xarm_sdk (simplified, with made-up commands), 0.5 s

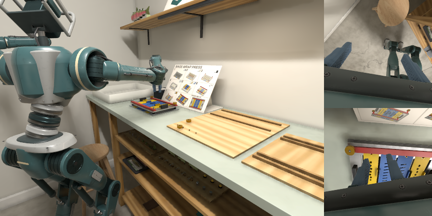R 570 -321 100, 0 0 -100, -33 -94 0, 37. L 365 370 236, 0 0 -100, 0 -100 0, 110. Base. Camera -602 -726 327, 92 29 -28, 29 -96 -3
right.set_servo_cartesian([570.4, -321.5, 100.2, -180.0, -0.3, -19.4])
right.set_gripper_position(285)
left.set_servo_cartesian([364.6, 369.6, 236.1, 180.0, -0.1, 0.1])
left.set_gripper_position(850)
base.move(0.0, 0.0, 0.0)

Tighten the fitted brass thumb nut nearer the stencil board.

right.set_servo_cartesian([522.3, -386.2, 99.4, -180.0, 0.0, 35.7])
left.set_servo_cartesian([364.7, 369.7, 235.5, 180.0, 0.0, 0.1])
base.move(-0.1, -0.1, 0.0)
